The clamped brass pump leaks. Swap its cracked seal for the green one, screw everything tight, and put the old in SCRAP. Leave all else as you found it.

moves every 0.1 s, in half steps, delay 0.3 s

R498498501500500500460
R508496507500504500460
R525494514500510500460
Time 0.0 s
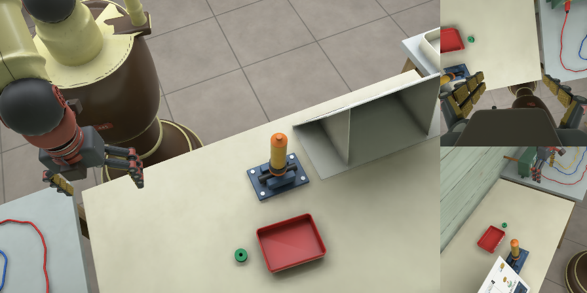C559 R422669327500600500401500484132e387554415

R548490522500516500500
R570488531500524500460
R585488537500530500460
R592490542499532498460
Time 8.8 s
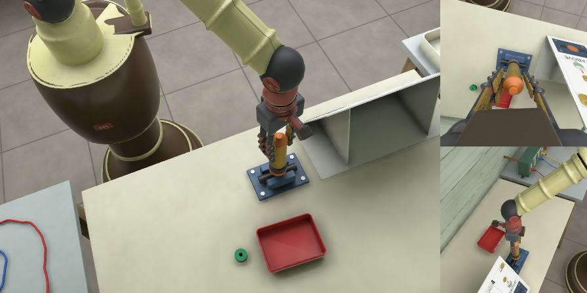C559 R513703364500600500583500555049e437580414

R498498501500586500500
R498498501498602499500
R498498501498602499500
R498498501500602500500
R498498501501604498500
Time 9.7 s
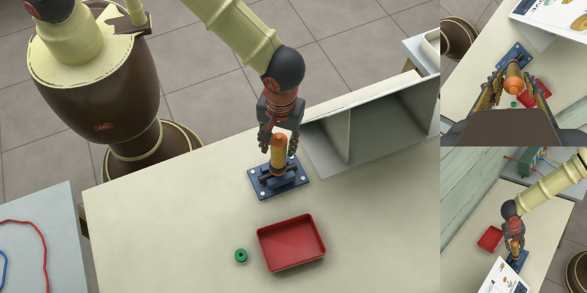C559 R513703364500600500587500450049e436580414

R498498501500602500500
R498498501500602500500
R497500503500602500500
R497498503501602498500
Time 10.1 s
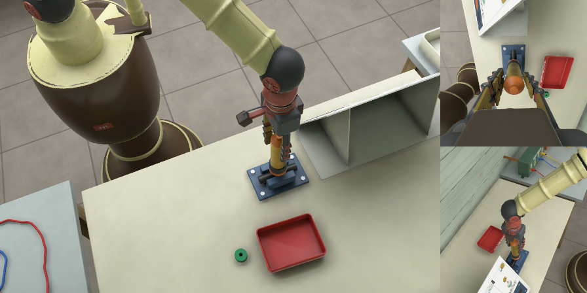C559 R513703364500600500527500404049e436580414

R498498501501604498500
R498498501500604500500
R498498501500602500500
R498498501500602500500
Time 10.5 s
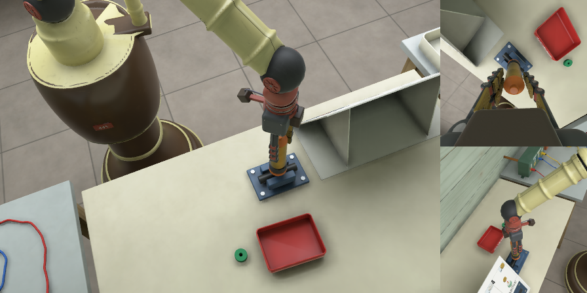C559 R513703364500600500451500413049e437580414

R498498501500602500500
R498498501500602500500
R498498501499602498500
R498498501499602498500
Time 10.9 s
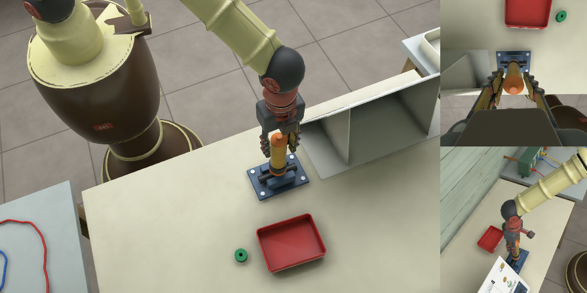C559 R513703364500600500404500473049e437580414

R497498503500602500500
R499498502500602500500
R499498502500604500500
R498498501501604498481
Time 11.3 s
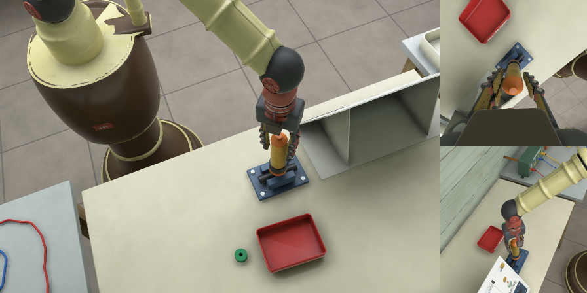C559 R512703364500600500408500540049e436580414

R498498501501602498500
R498498501500594500500
R498498501500558500500
R497498503498520499500
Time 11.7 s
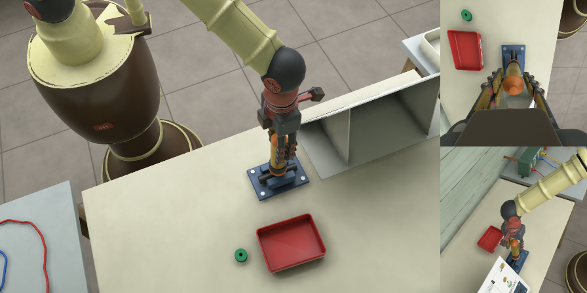C559 R513703364500600500472500596049e437580413

hold
R498498501500500500500
hold
hold
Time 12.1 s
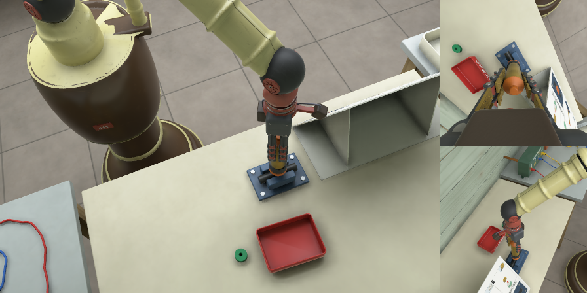C559 R513703364500600500517500599041e437580414

R498498501500456500500
R498498501500412500500
R498498501500398500500
R498498501500398500500
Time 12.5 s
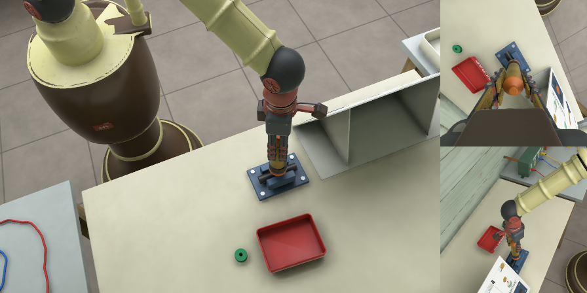C559 R513703364500600500518500598039e437580414

R498498501500398500500
R498498501500398500500
R498498501500398500500
R498498501500398500500
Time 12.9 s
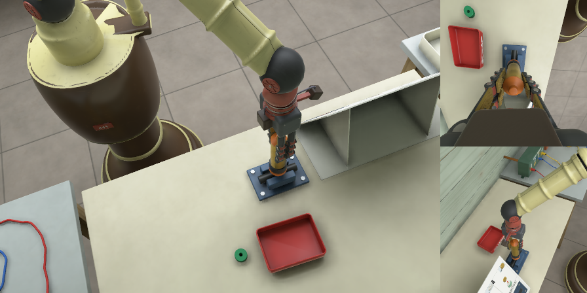C559 R513703364500600500449500586038e437580414

R497498503499396502500
R497498503499396502500
R497498503499398502500
R497498503499398502500
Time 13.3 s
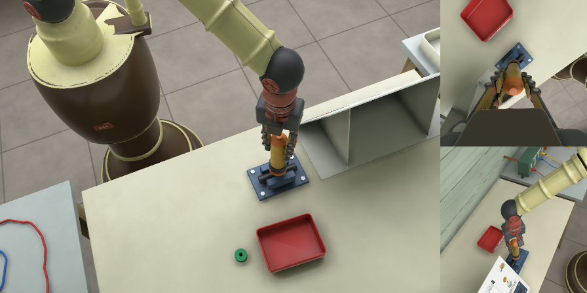C559 R513703364500600500403500525038e436580413

R497498503499398502500
R497498503499398502500
R497498503499396502500
R497498503499396502500
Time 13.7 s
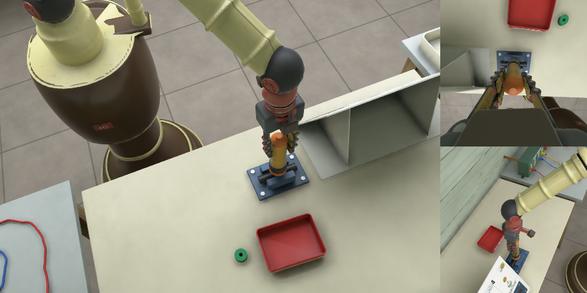C559 R513703364501600500414500450038e436580414

R497498503499398502500
R497498503498398501500
R497498503498398501500
R497498503498396501500
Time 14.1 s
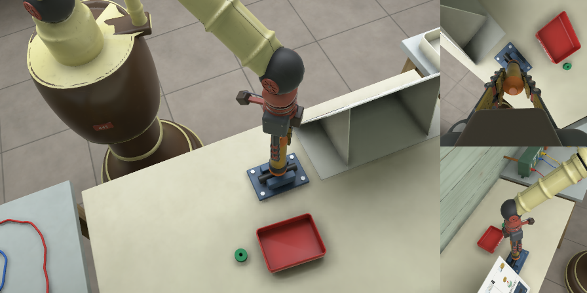C559 R513703364501600500465501406038e436580413

R497498503498396501500
R497498503498398499500
R495498503500398500500
R495498503500398500500
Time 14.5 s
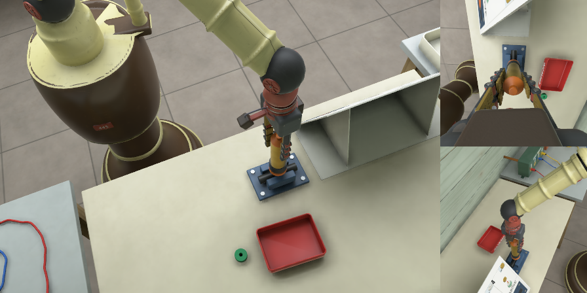C559 R513703364500600500550500413038e437580413

R495498503500398500500
R497498503500396500500
R497498503500396500500
R498498501500404500515
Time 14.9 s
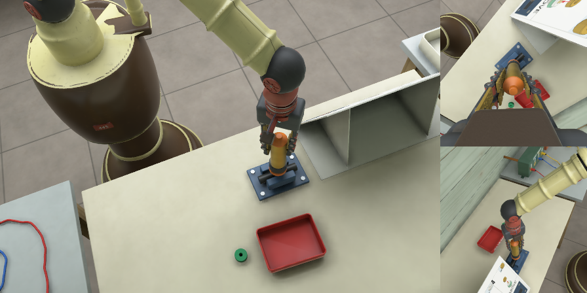C559 R513703364500600500593500464038e436580414

R498498501500442500510
R498498501500480500500
hold
hold
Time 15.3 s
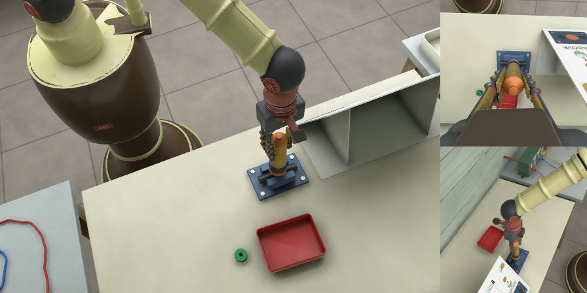C559 R513703364500600500588500548038e436580414

hold
hold
hold
R498498501498544499500
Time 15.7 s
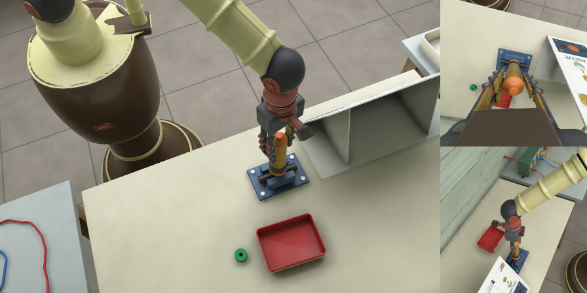C559 R513703364500600500583500555049e437580413

R498498501498586499500
R497498503500602500500
R498498501501602498500
R498498501501602498500
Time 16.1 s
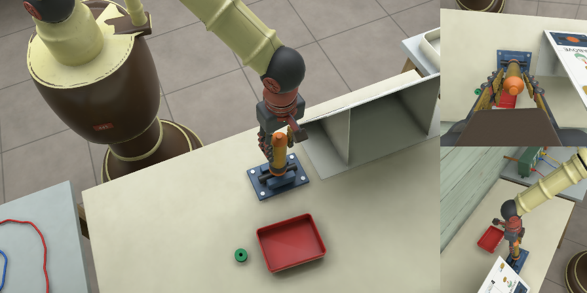C559 R513703364500600500594500535049e436580414

R498496501500602500500
R498498501500602500500
R498498501500604500500
R497498503500604500500
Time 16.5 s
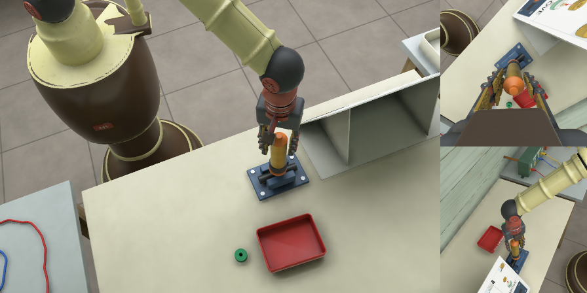C559 R513703364500600500591500459049e436580414

R498498501500602500500
R498498501500602500500
R498498501500602500500
R498498501501602498500
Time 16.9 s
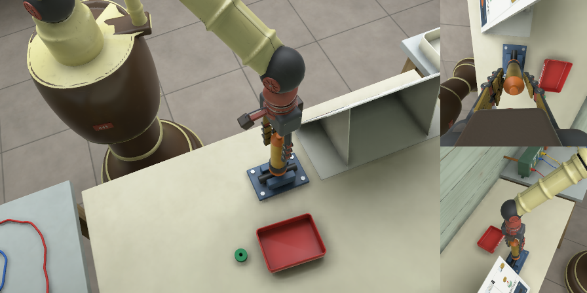C559 R513703364500600500545500411049e436580414

R498498501501602498500
R498496501500602500500
R498498501500602500500
R497498503500602500500
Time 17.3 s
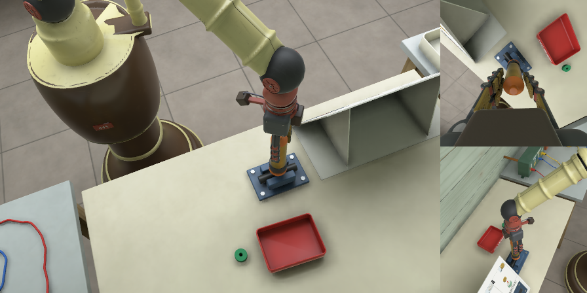C559 R513703364500600500460500408049e436580414

R497498503500604500500
R498498501500604500500
R498498501500602500500
R498498501498602499500
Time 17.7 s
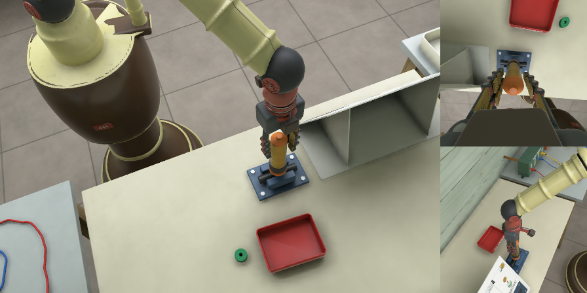C559 R512703364500600500407500463049e436580414

R499496502499602498500
R499498502501602498500
R498498501500602500500
R498498501500602500500
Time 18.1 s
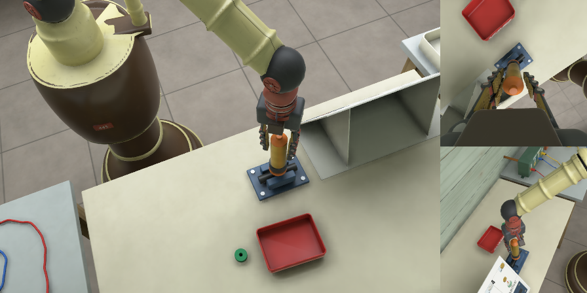C559 R513703364500600500408500540049e436580414

R498496501501602498481
R498498501501602498500
R497498503500596500500
R497498503500560500500
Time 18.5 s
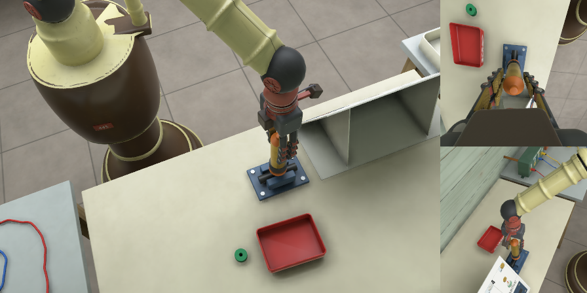C559 R513703364500600500463500593049e437580414

R498498501498520499500
hold
R498498501500500500500
R498498501
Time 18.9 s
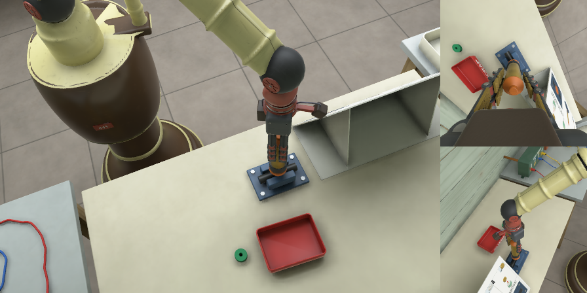C559 R513703364500600500518500598043e436580414

hold
hold
R498498501500456500500
R498498501500412500500
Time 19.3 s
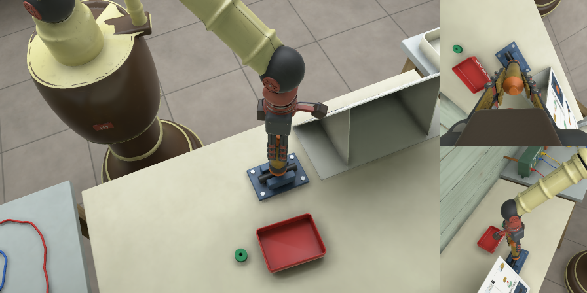C559 R513703364500600500518500598039e436580414

R498498501500398500500
R498498501500398500500
R498498501500398500500
R498498501500398500500
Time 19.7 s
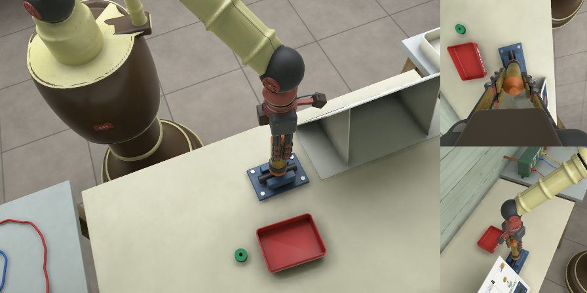C559 R513703364500600500476500597038e436580414

R498498501500398500500
R499498502499396502500
R499498504499396502500
R497498503500398500500
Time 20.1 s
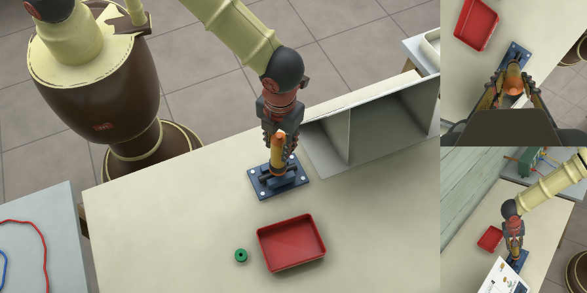C559 R512703364500600500415500552038e436580414

R497498503500398500500
R497498503499398502500
R497498503499398502500
R497498503499396502500
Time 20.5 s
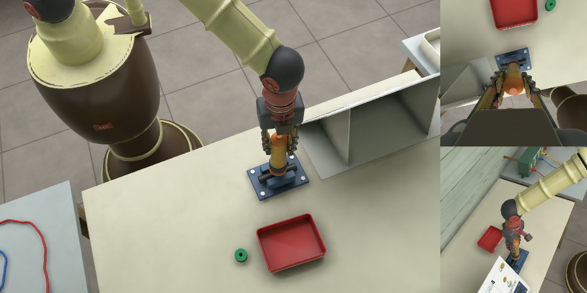C559 R513703364500600500403500477038e436580414

R497498503499396502500
R497498503499398502500
R497498503499398502500
R497498503498398501500
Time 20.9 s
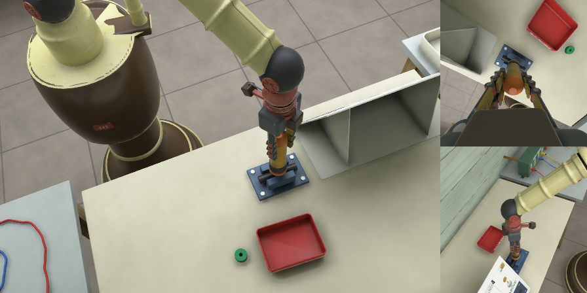C559 R513703364501600500448500415038e436580414

R497498503498398501500
R497498503498396499500
R497498503498396499500
R495498503498398499500
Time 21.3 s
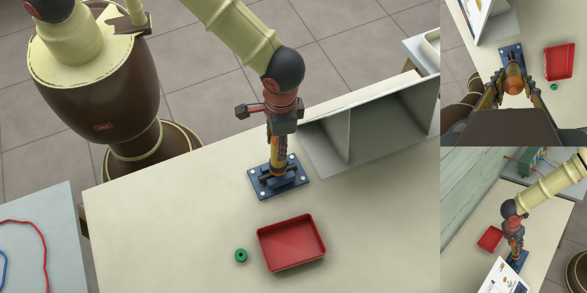C559 R513703364500600500522500403038e436580414

R495498503498398499500
R495498503498398499500
R497498503498398499500
R498498501498396499500
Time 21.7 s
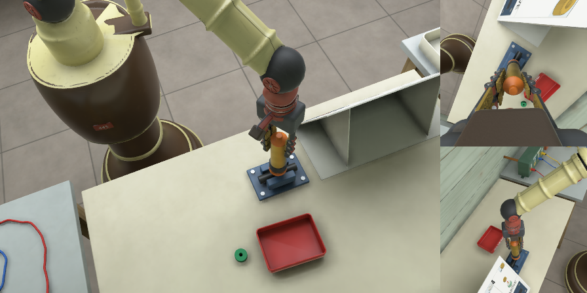C559 R513703364500600500585500447038e436580414

R498498501500396500500
R498498501500404500514
R498498501500442500510
R498498501500480500500
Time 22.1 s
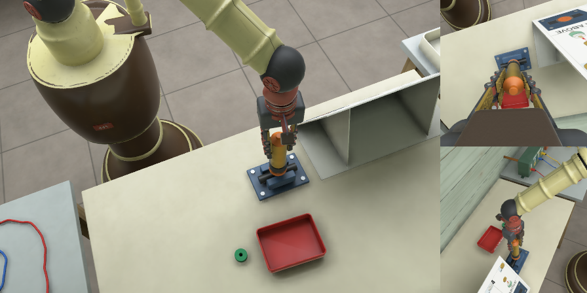C559 R513703364500600500597500523038e436580414

Re505494497
hold
hold
hold
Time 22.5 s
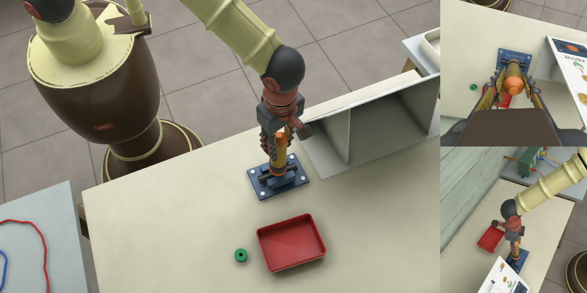C559 R513703364500600500583500556038e436580414

hold
hold
hold
R498498501498544499500
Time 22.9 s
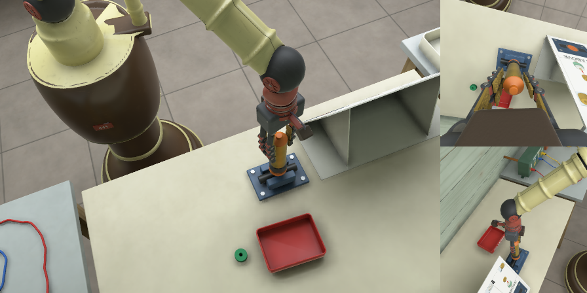C559 R513702364500600500583500555049e436579414

R498498501498586499500
R497498503500602500500
R498498501500602500500
R498498501500602500500
R498498501501602498500
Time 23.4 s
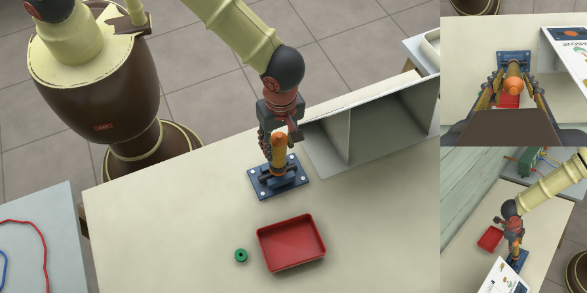C559 R513703364500600500596500526048e436579414

R498498501501604498500
R498498501500604500500
R498498501500602500500
R497498503500602500500
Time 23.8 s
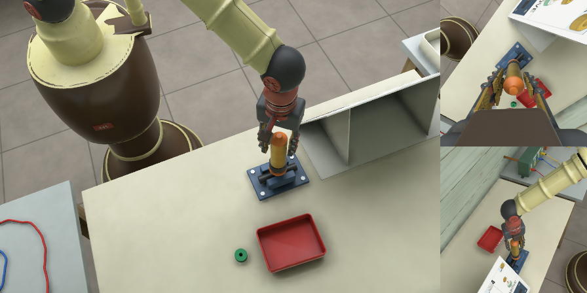C559 R513703364500600500587500451048e436579414

R497498503500602500500
R498498501500602500500
R498498501500602500500
R498498501500602500500
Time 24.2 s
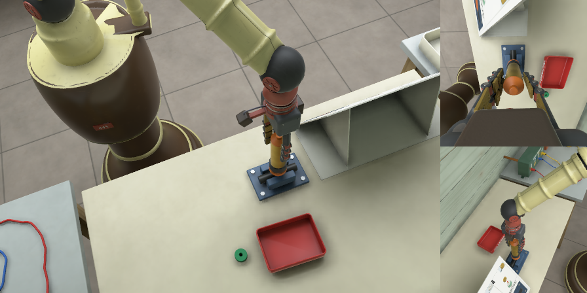C559 R513703364500600500527500404048e436580414

R498498501500602500500
R498498501499604498500
R498498501499604498500
R497498503500602500500
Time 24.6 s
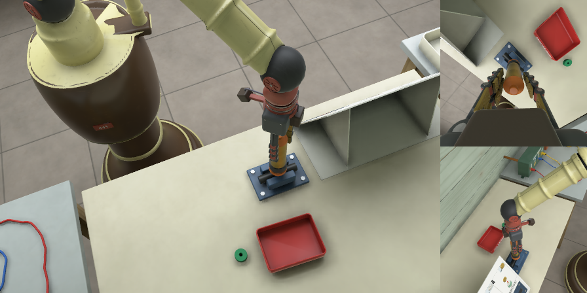C559 R513703364500600500451500413048e437580414

R498496501500602500500
R498498501501602498500
R498498501501602498500
R498498501500602500500
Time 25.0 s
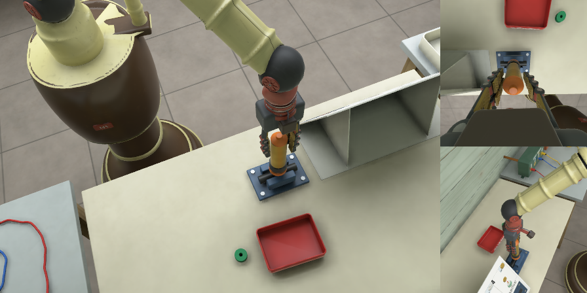C559 R512703364500600500404500473048e436580414

R499496502500602500500
R499498504500602500500
R498498501501602498500
R498498501499602498481
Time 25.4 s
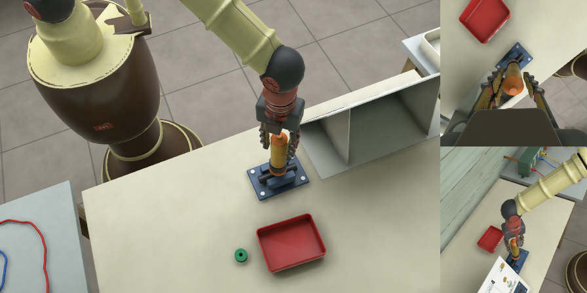C559 R512703364500600500408500540049e436580414

R498498501500604500500
R497498503500596500500
R498498501500558500500
R498498501500520500500
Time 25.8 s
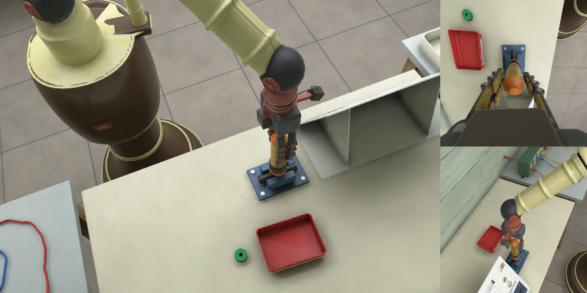C559 R513703364500600500472500596049e436580414

hold
hold
hold
hold
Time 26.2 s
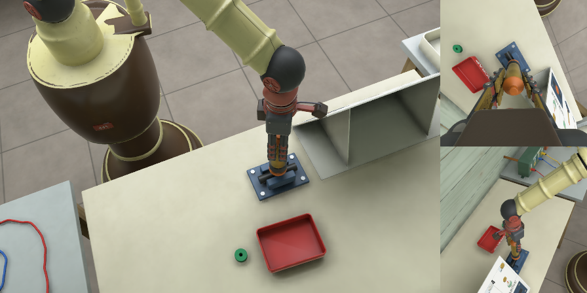C559 R513703364500600500518500598039e437580414

R498498501498456499500
R498498501498414499500
R498498501500400500500
R498498501500398500500
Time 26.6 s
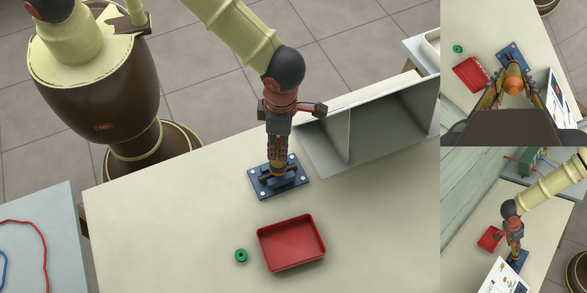C559 R513703364500600500518500598039e437580414

R498498501500398500500
R499498502500398500500
R499498502500398500500
R499498504500398500500
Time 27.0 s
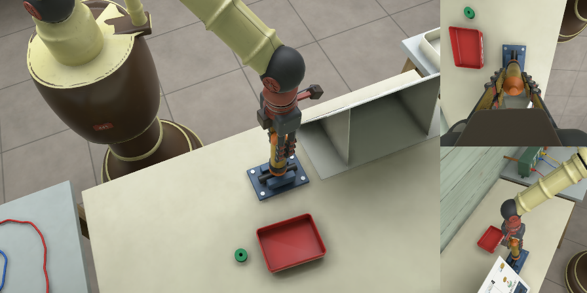C559 R512703364500600500449500586038e436580414

R497498503500400500500
R497498503500400500500
R497498503500398500500
R497498503500398500500
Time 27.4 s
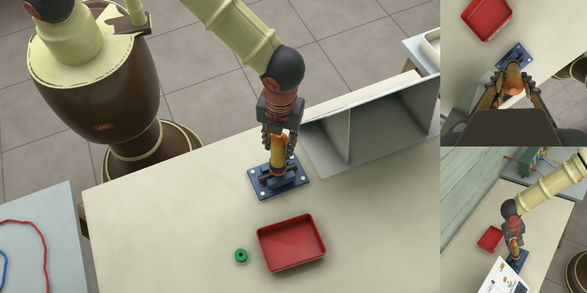C559 R513703364500600500406500535038e436580414

R497498503500398500500
R497498503499398502500
R497498503499398502500
R497496503499398502500
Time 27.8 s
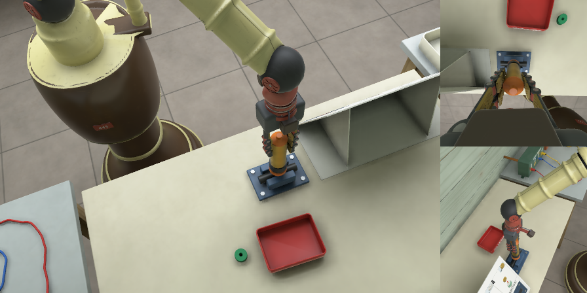C559 R513702364500600500413500452038e436580414

R497496503499398502500
R497496503498398501500
R497494503498398499500
R497494503498406499500
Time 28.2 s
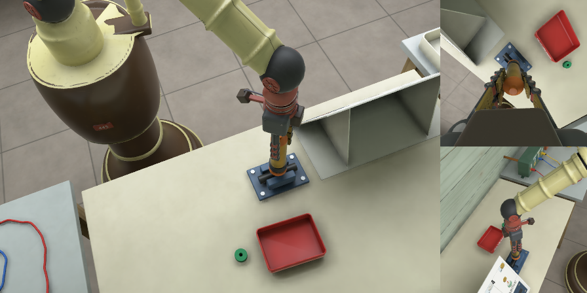C559 R513702364500600500472500404038e436580414

R498492501500442500500
R498490501
R498490501500498500500
hold
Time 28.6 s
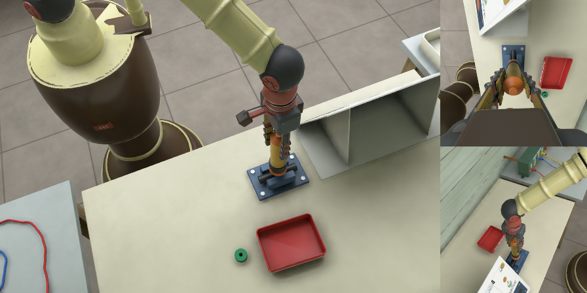C559 R513702364500600500545499411038e436579414

hold
hold
R498478501
R498458501
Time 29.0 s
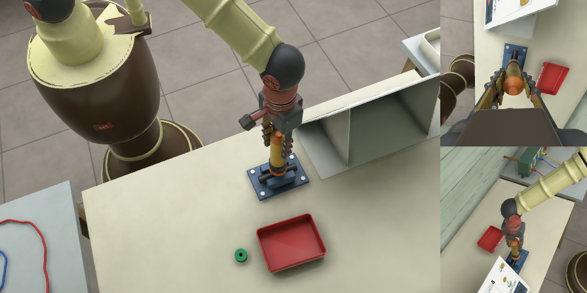C559 R513701364500600500553500415038e436579414

R496432501500506500500
R495414503500512500500
R497404503500520500500
R495410503500526500500
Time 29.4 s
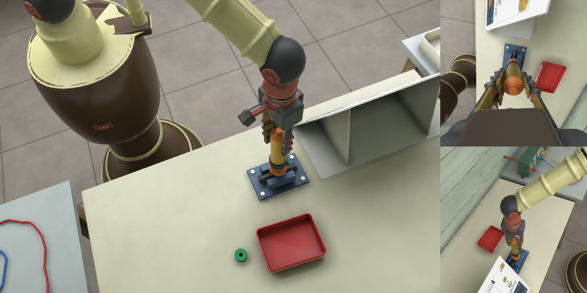C559 R513696364500600500552500415038e435577415

R484430504500526500500
R467446505500522500500
R437466509500526500500
R414482510500530500500
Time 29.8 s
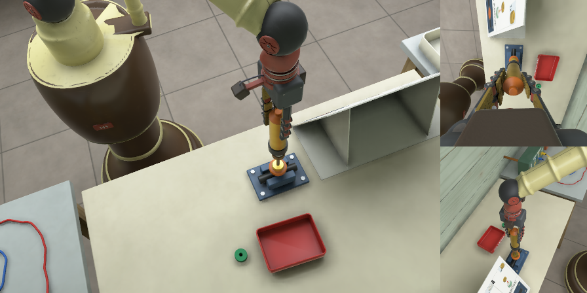C559 R512677364501600500538500407038e430571418

R402500513502532501500
R400512513501534502500
R404528514501536502500
R409540513499534502500
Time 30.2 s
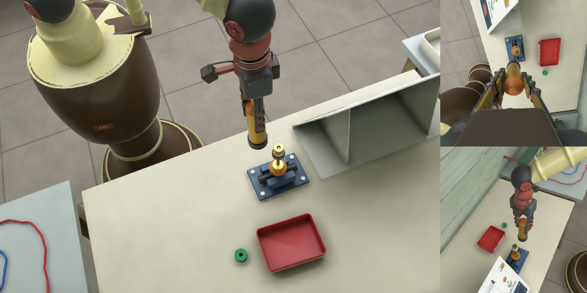C559 R498671365501600499518499402038e419563422

R416552511499534502500
R422562509501534502500
R435572508502534501500
R445580509500534500500
